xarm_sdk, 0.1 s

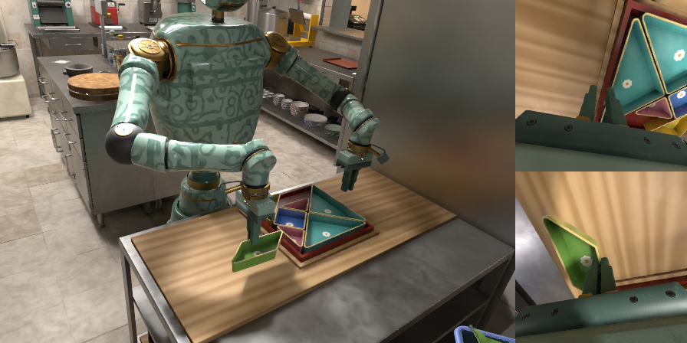R 509 -213 96, 10 -3 -99, -97 21 -10, 3. L 495 200 99, -1 -8 -100, -14 -99 8, 16. Base. Camera 1041 -746 681, -63 62 -47, 67 74 8
right.set_servo_cartesian([509.0, -213.3, 96.5, -174.0, -0.6, -102.2])
right.set_gripper_position(23)
left.set_servo_cartesian([494.9, 199.9, 99.4, 175.5, -0.2, -7.9])
left.set_gripper_position(124)
base.move(0.0, 0.0, 0.0)

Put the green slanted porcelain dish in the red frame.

right.set_servo_cartesian([482.2, -162.0, 98.3, -174.2, -0.1, -101.4])
right.set_gripper_position(0)
left.set_servo_cartesian([497.5, 220.1, 111.0, 176.7, 0.0, -7.9])
base.move(0.0, -0.1, 0.0)
